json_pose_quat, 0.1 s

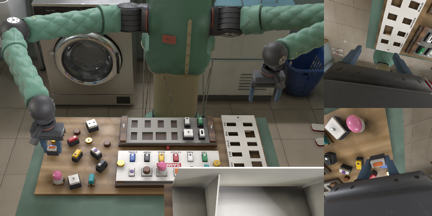R 826 -443 85, 0 1 -100, 1 -100 -1, 41. L 592 341 182, 0 0 -100, 7 -100 0, 90. Base. Camera 1801 -3 1232, -73 -3 -68, -6 100 2
{"right": {"position": [0.826, -0.443, 0.085], "rotation": [0.004, -1.000, -0.007, 0.001], "gripper": 0.041}, "left": {"position": [0.592, 0.341, 0.182], "rotation": [0.001, -0.999, -0.037, 0.002], "gripper": 0.090}, "base": [0.000, 0.000, 0.000]}

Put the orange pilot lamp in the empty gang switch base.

{"right": {"position": [0.811, -0.399, 0.105], "rotation": [0.000, -0.996, -0.090, 0.001], "gripper": 0.032}}
